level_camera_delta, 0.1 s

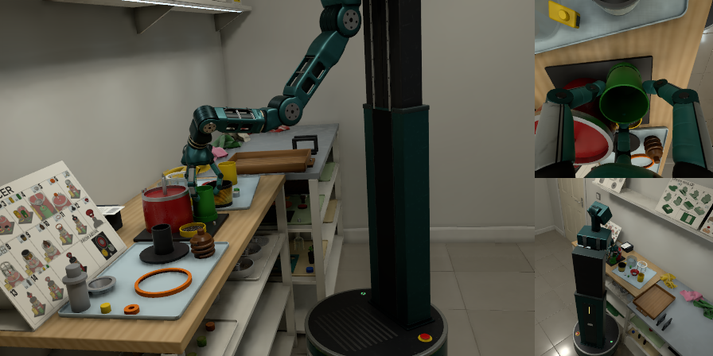R -243 444 1530, 1 100 -1, 68 -1 -73, 61, tips 0 -38 152, 34 19 152, -34 20 152. Base. Camera 1320, -2 26 96, 100 9 0

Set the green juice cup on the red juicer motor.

R500503500500500500485t500514496i482489494m517491495 B500500500
